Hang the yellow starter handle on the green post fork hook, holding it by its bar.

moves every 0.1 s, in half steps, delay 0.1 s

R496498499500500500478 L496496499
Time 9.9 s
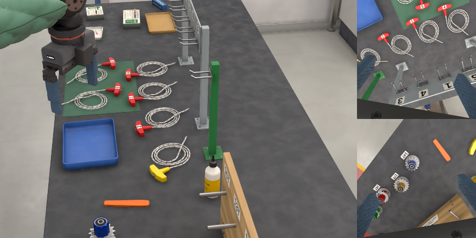C534 R443649488500600500547500589110e341611413 L466628631500600500546500589110e365603703

R502512507501494498500
R514534520504484493500
R524556534506476490500
R531570543506470487500
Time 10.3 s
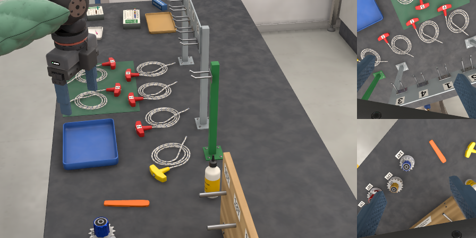C534 R444652490502600501542498591088e343613413 L466628631500600500546500589110e365603703

R535576549507468485500
R535578551507468485500e540556518
R535578551506466484500e540558521 L494496500
R535574551506466481500
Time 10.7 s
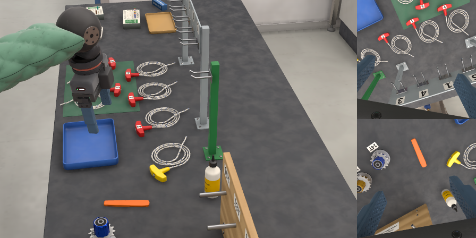C534 R453671502512599509516490598088e349625415 L466628630500600500546500589110e365603703

R535578551504468480500
R535576551503468481500
R535578551501466480500
R536578550501468480500
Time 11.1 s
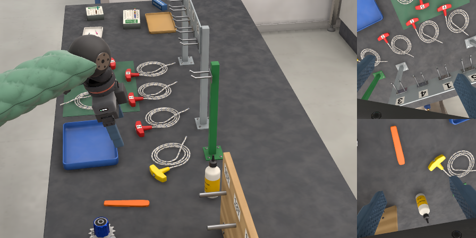C534 R462689514522596516489487598088e356637418 L466628631500600500546500589110e365603703

R535578549501468480500
R535582549500468479500e531562532
R533578544500470479500
R531572540500472479500
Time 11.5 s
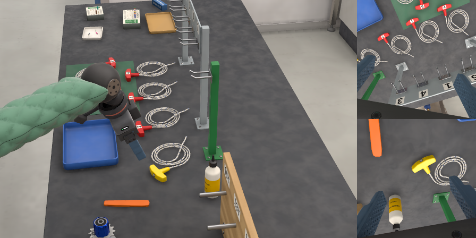C534 R470707525531592522464490593088e361649422 L466628631500600500546500589110e365603703

R525566532499476480500
R519560527497478482500
R516548519497482485500
R512540513499486489500
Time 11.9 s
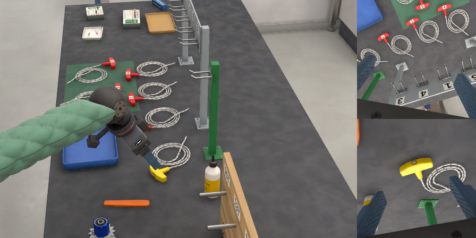C534 R475721532538588527447497584088e365660426 L466628631500600500546500589110e365603703

R506524505499492492500
R502510501
R497498500500500500500
hold
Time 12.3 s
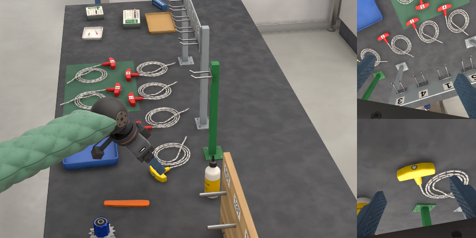C534 R477727533541586529442500582088e366665427 L466628631500600500546500589110e365603703

hold
R503510503
R511528509
R514540515
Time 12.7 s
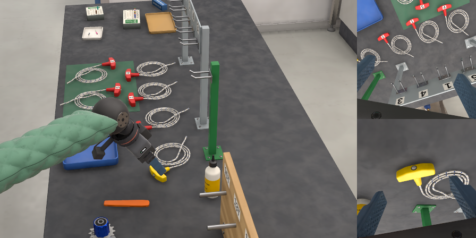C534 R478728534541587529442500582088e366665427 L466628631500600500546500589110e365603703

R514538515
R511532509
R508522507500500500460
R505514504500500500460
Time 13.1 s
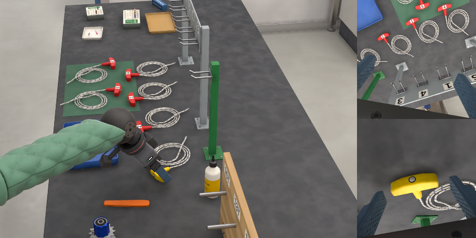C534 R481737537540587529442499582088e368671432 L466628631500600500546500589110e365603703

R500506500500500497460
R498500499500500497460
R498498499500500500490
R497498500500500500490
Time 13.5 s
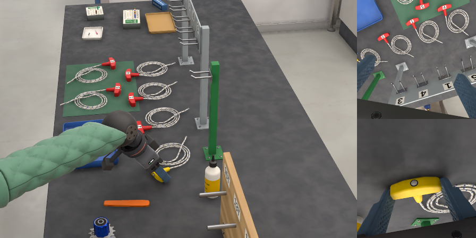C534 R482738537541586529442500582064e369672433 L466628631500600500546500589110e365603703

R497498500500500500490
hold
hold
hold
R497474500509516502500
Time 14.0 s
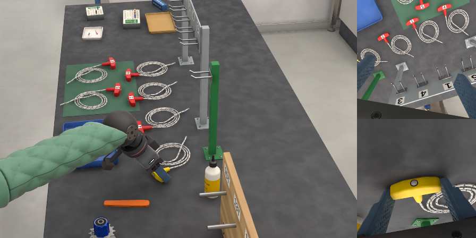C534 R482738537541586529442500581064e369672433 L466628631500600500546500589110e365603703

R499452502516536506500
R502438504523554507500
R502438507532566506500
R503440508537570509500
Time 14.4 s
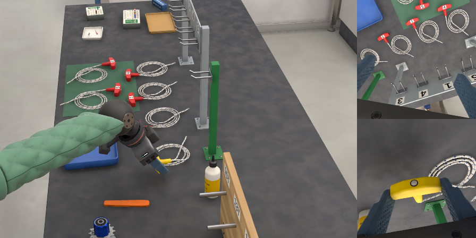C534 R483729538546584528470485594064e369669432 L466628631500600500546500589110e365603703

R503442508540572508500
R504442511542570507500
R504442514542570507500
R505442515544568507500
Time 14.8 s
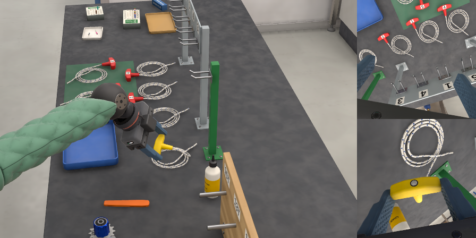C534 R484717540555579525523456587064e368667432 L466628631500600500546500589110e365603703

R505444515546566505500
R505444515549568505500
R504444517550568503500
R506444518553566503500
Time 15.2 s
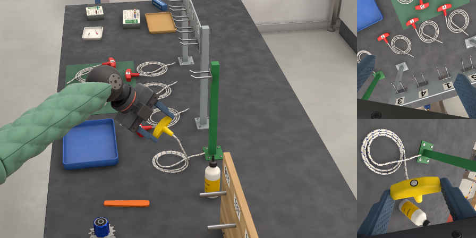C534 R486705544563574522561435546064e369668433 L466628631500600500546500589110e365603703

R507446519554562502500
R507448519554560502500
R509446521557562502500
R510446519558560500500
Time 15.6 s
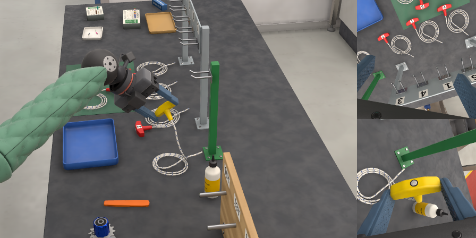C534 R488694548571568519570430486064e371674438 L466628631500600500546500589110e365603703

R510446522558558500500
R511446520559556499500e517552557
R513446522561554497500
R516448519564554497500
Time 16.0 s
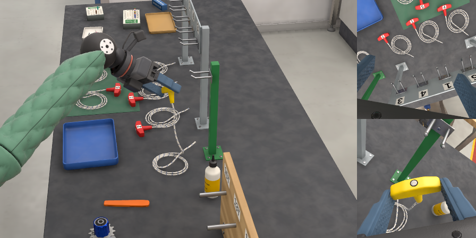C534 R491683552578561516552451431064e374683446 L466628631500600500546500589110e365603703

R517448517564552497500e515522556
R518450516561548497500e514480536
R519452511556542496500e514452523
R510470506534524498500e508468515
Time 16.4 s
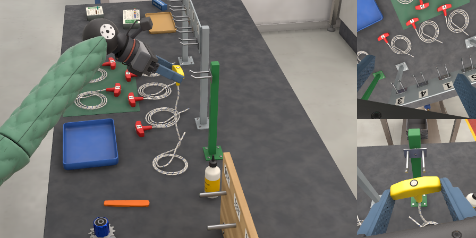C534 R495673556584553512520490403064e376686455 L466628631500600500546500589110e365603703

Re504490511
L497496497
hold
hold
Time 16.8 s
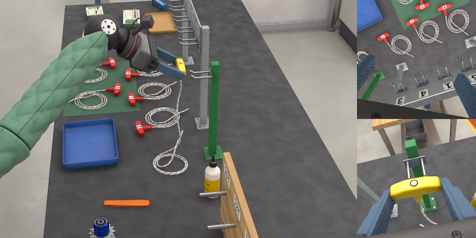C534 R497671557585552511513500401064e377682455 L466628630500600500546500589110e365602703

R497496500501500498500
hold
R510496501497502500500
R534496503492502501500e514454533 L496496499
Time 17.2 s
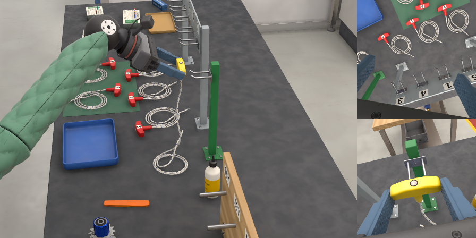C534 R497671557585551511513500401064e377682455 L466628631500600500546500589110e365602703

R549500505490502499500e517442541
R548504502496502499500e513472543
R537512503e510498540 L496496499
R521514500
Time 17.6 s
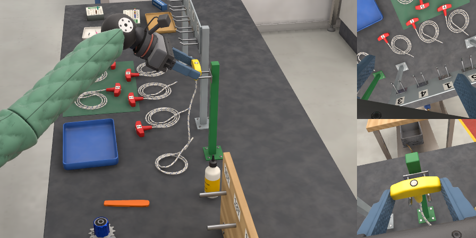C534 R508672558585552507511495401064e379673461 L466628631500600500546500589110e365602703

R510514498
R503510500
R499506502
hold
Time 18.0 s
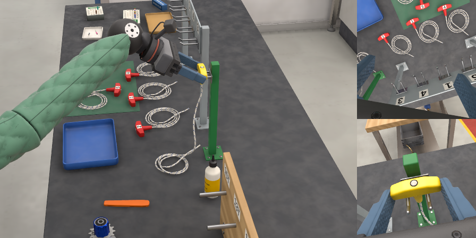C534 R510675558586551507511496401064e379674463 L466628630500600500546500589110e365602703

hold
hold
R497506500500500503524
hold
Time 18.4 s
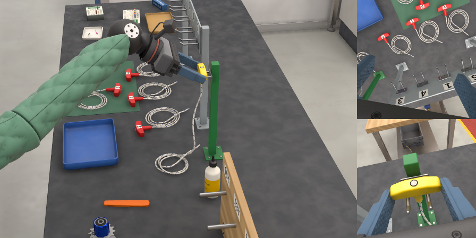C534 R510675558586551507511496401064e379675463 L466628631500600500546500589110e365602703

hold
hold
hold
hold
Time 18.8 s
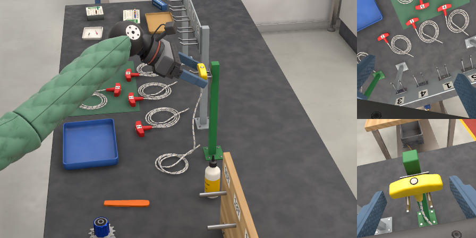C534 R511677559585552507511496401088e379675463 L466628631500600500546500589110e365602703

R491492498
R479484497
R463474494
R443462493
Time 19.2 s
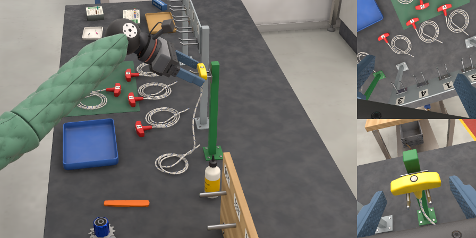C534 R508675558585552507511496401088e379675462 L466628631500600500546500589110e365602703

R427454490
R424452493
R433456492
R456472496
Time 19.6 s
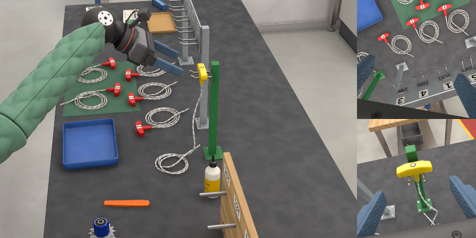C534 R493666556585551507511496401088e377672453 L466628630500600500546500589110e365602703

hold
hold
hold
hold
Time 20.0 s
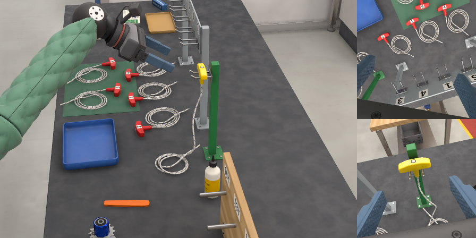C534 R490664556585552507511496401088e376671451 L466628631500600500546500589110e365602703

hold
R494494498
R491492498
hold
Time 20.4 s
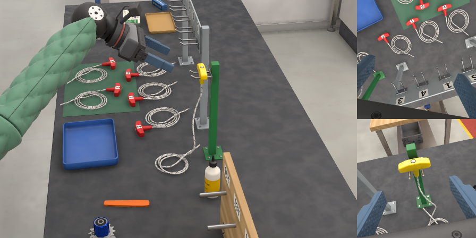C534 R490664556585552507511496401088e376671450 L466628630500600500546500589110e365602703

hold
hold
hold
hold
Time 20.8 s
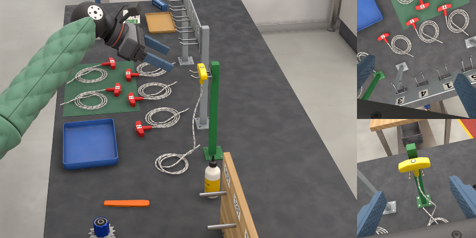C534 R490664556585552507511496401088e376671450 L466628631500600500546500589110e365602703

hold
hold
hold
hold
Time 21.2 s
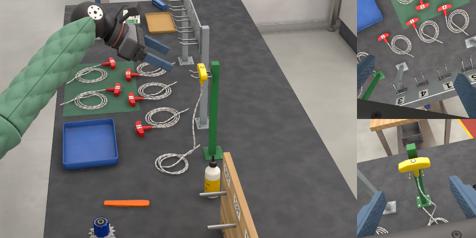C534 R489663556585552507511496401088e376671450 L466628631500600500546500589110e365602703

done
